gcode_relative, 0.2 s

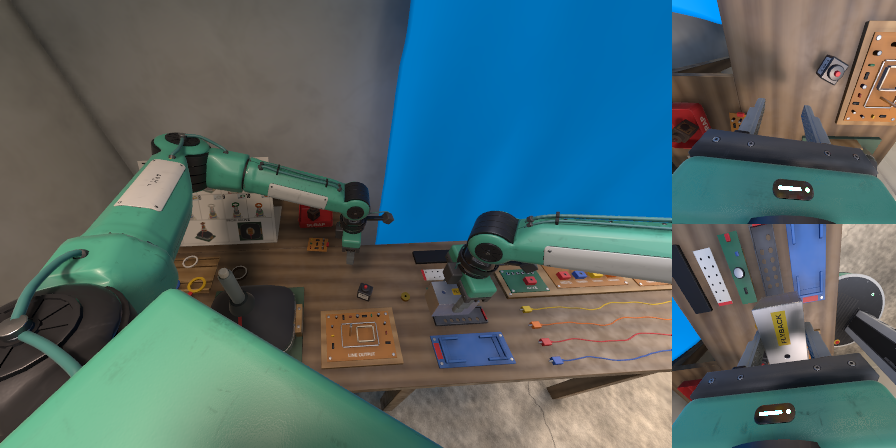R 502 -73 183, 0 0 -100, -86 -51 0, 56. L 554 210 112, 2 1 -100, -93 -36 -2, 54. Base. Camera 127 38 728, 60 31 -73, 46 -89 0

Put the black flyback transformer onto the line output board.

T1 G91 G1 X0.0 Y-0.4 Z-0.1 A0.0 B0.0 C0.0 S45.5
T2 G91 G1 X-29.2 Y-41.0 Z-3.2 A0.1 B0.3 C-9.3 S54.4
